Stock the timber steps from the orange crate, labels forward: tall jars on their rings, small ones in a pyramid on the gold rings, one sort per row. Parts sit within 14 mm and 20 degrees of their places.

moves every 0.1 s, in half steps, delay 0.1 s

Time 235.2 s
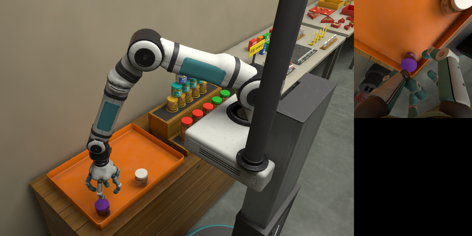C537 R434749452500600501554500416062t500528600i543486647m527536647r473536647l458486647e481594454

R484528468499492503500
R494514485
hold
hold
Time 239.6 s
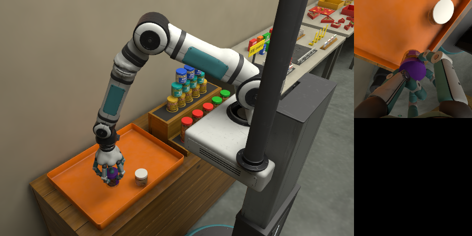C537 R441736466500600499541500409048t500528600i534488648m521527647r480527647l466488648e485584461

R550432593502522499500
R551434595500522500500
R550436596499522498500
R551440598501522497500
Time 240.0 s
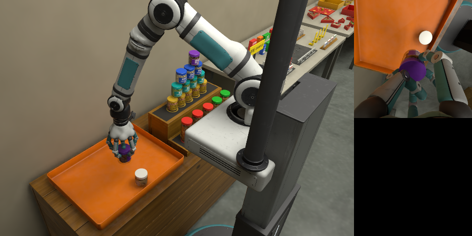C537 R451721487499600499525499403048t500528600i534488648m521527647r480527647l466488648e496569473

R551442598502524499500
R552442597502524499500
R552442599502524499500
R552444599500524500500
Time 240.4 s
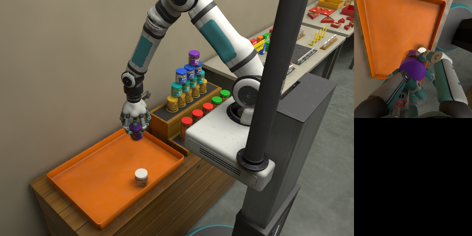C537 R462708509500600500507500400048t500528600i534488648m521527647r480527647l466488648e508560483

R552446599500524500500
R553446601502524499500
R553446601502524499500
R553448601502524499500
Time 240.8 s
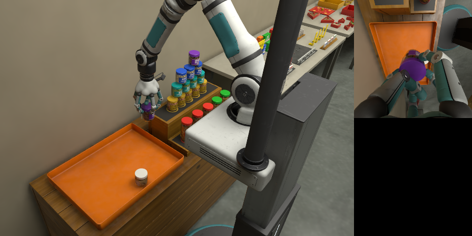C537 R473697531500600499488499401048t500528600i534488648m521527647r480527647l466488648e521554491

R553450601502524499500
R554450600500524500500
R554450603500524500500
R554452603502522499500
